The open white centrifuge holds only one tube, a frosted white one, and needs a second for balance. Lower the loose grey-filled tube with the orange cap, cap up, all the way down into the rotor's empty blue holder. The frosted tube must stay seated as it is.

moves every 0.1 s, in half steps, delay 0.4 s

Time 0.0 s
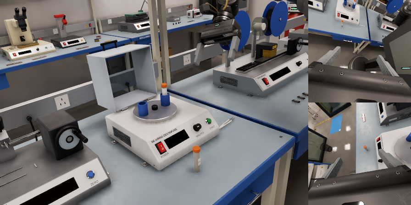C525 R540561445464568436427523565110e610511533 L613537333473563573586482547110e683520255

hold
R498506497500502500500
R493518487503504500500
R487536475506508501500
R477554465508514504500
R469570453509518506500
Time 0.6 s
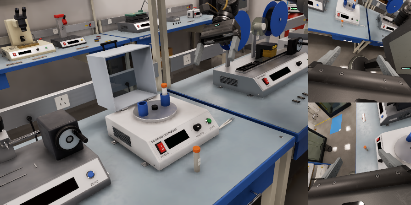C525 R540561445464568436427523565110e610511533 L613537333473563573586482547110e683520255

R465578444511520505500
R464584440511520505500
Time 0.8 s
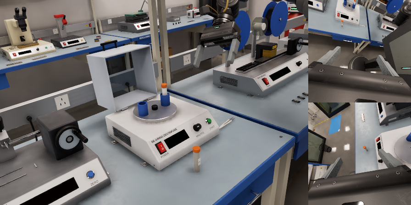C525 R539563443463568437428522566110e608512533 L613537333473563573586482547110e683520255

R465586441512522506500
R465586444512522506500
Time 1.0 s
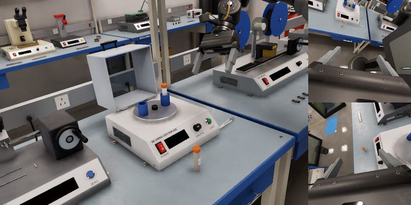C525 R536570439459570441432519571110e602513531 L613537333473563573586482547110e683520255

R465586444512522506500
R468584449512522506500
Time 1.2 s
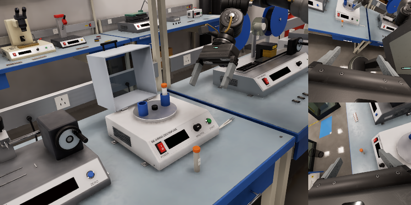C525 R533578433454571447437515576110e591517528 L613537333473563573586482547110e683520255

R474578457511520505500
R482562468510514503500
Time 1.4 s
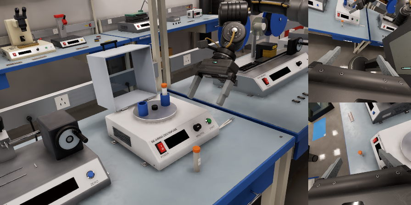C525 R529587427448572454443511581110e578524521 L613537333473563573586482547110e683520255

R489544481507510503500
R494524492504506502500
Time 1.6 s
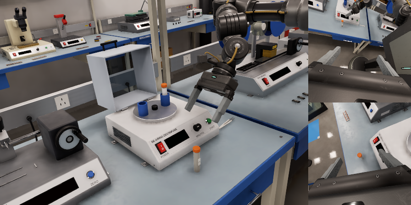C525 R525597421444573461449506586110e567533513 L613537333473563573586482547110e683520255

R498512497
R499504498500502500500
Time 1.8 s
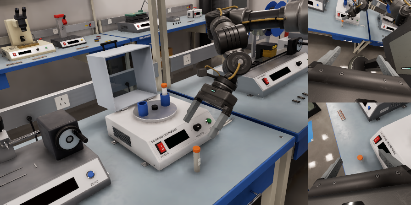C525 R523604417440573467455503589110e559543503 L613537332473563573586482547110e683520255

hold
R500500500
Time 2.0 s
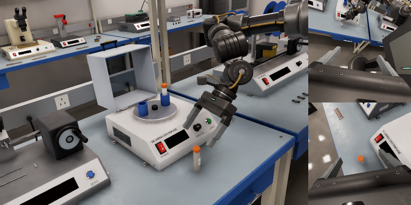C525 R522608415439574471457501590110e556548498 L613537332473563573586482547110e683520255

hold
hold
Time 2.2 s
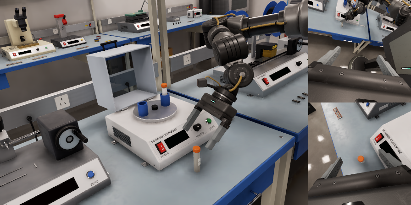C525 R522609415439573471458500591110e555549496 L613537333473563573586482547110e683520255

R500502500500500500460
R497512500500500500460
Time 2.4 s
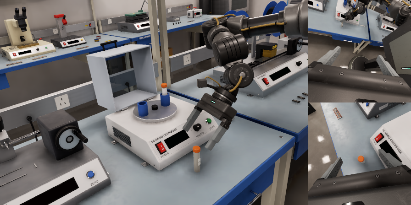C525 R522609415438573471458500591110e555549496 L613537332473563573586482547110e683520255

R495526496500500500460
R488542494
R483552493500500500460
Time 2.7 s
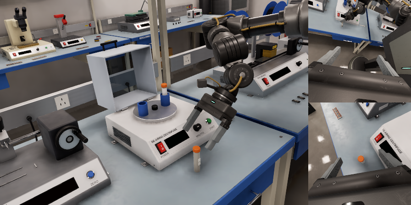C525 R522609415438573471458500591110e555549496 L613537333473563573586482547110e683520255

R482548496500500500469
R488532497
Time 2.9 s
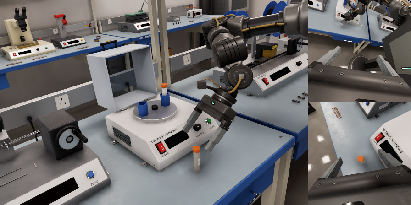C525 R521611415439574472458500591102e555550496 L613537332473563573586482547110e683520255

R493516497
hold
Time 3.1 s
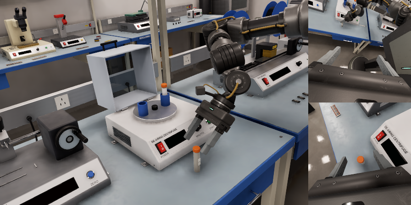C525 R520616414439574472458500591073e556552496 L613537332473563573586482547110e683520255

hold
R502500499500500500460
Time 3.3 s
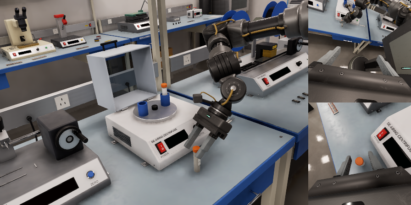C525 R518621413439574472458500591049e556554497 L613537333473563573586482547110e683520255

R500500500500500500460
R500500500500500500465
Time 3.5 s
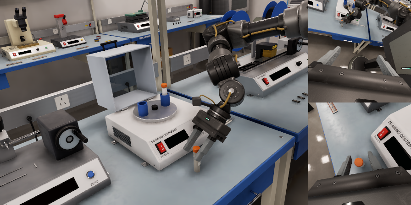C525 R517622413439574472458500591049e557555497 L613537333473563573586482547110e683520255

R500498500
hold
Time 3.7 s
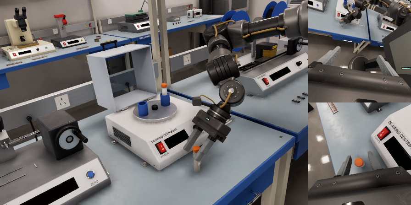C525 R517622413439574472458500591042e557555497 L613537333473563573586482547110e683520255

hold
hold
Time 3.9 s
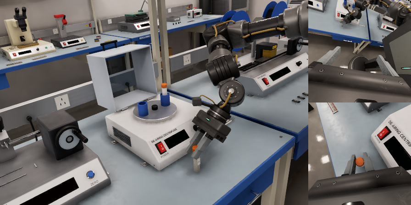C525 R517622413439574472458500591019e557555497 L613537333473563573586482547110e683520255

hold
hold
R500484500
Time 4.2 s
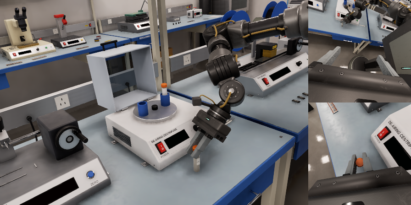C525 R517622413439574472458500591018e557555497 L613537333473563573586482547110e683520255

R500466500
R498440504e488466494
R499420508e487458495
R494402519
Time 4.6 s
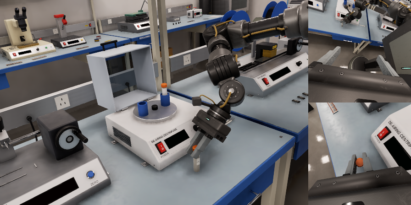C525 R517622413439574472458500591018e557555497 L613537333473563573586482547110e683520255

R491396529
R485394540
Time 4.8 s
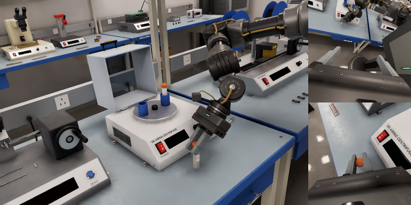C525 R517617413439574471458500591018e556554496 L613537333473563573586482547110e683520255

R480400551500502500500
R477408563
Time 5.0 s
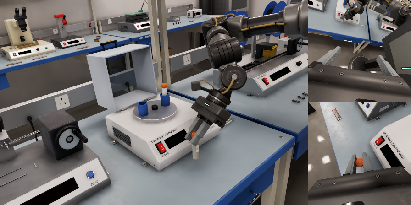C525 R517608414439573471458500591018e555549496 L613537332473563573586482547110e683520255

R473416576
R470430585
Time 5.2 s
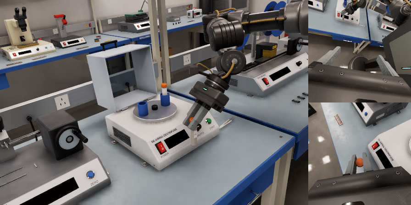C525 R516597417439573471458500591018e555544497 L613537332473563573586482547110e683520255

R467442592500502500500
R465456599
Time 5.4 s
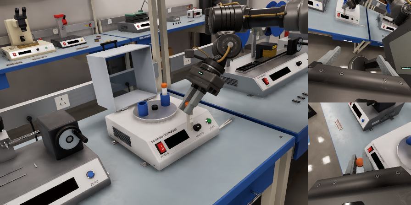C525 R514587423438574472459500591018e557539501 L613537332473563573586482547110e683520255

R463466603
R462478606e571472548
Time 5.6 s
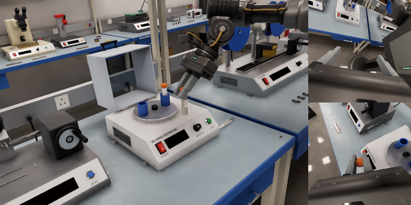C525 R511578431438574472459500591018e562534508 L613537332473563573586482547110e683520255

R462488606e561480537
R465496599e549484527
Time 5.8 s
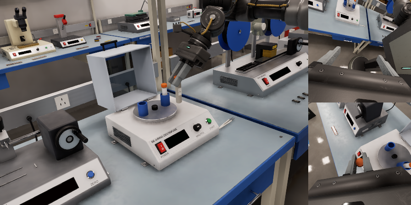C525 R507573441438574472460500591018e569530515 L613537333473563573586482547110e683520255

R468502589501502502500e540488521
R478504565e524496513
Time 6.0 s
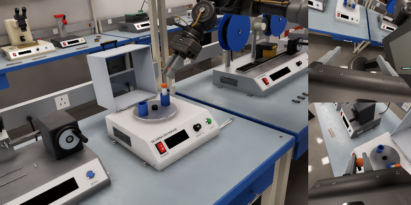C525 R503570452438574473460500591018e577526521 L613537332473563573586482547110e683520255

R486502539
R494502519
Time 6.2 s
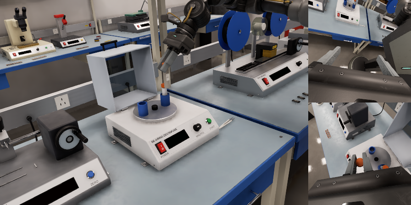C525 R499569463438574472459500591018e583524525 L613537333473563573586482547110e683520255

R496502508
hold
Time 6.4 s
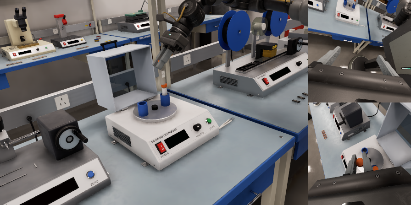C525 R496569472438573473460500592018e588522527 L613537333473563573586482547110e683520255

hold
hold
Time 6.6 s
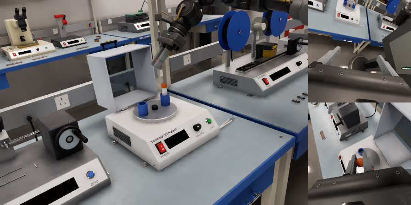C525 R495570476438573473460500592018e589522528 L613537333473563573586482547110e683520255

R491498494
R476498487
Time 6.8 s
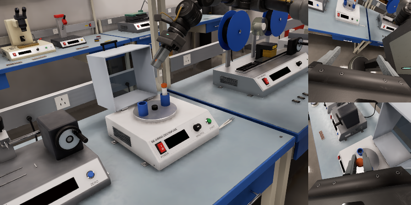C525 R494570476438573473460500592018e589522528 L613537333473563573586482547110e683520255

R455502475
R441508469
R434522466
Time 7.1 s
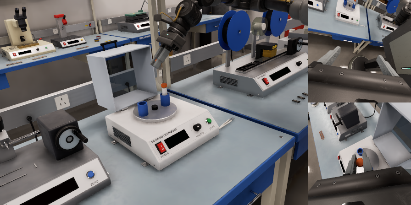C525 R494570476438573473460500592018e589522528 L613537333473563573586482547110e683520255

R438536468
R458546479
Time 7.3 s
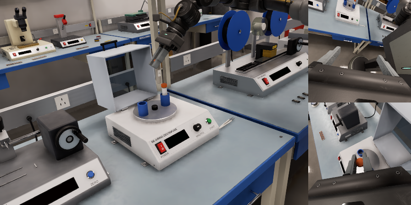C525 R492569475438573473460500592018e587523526 L613537333473563573586482547110e683520255

R480550490
R493544497
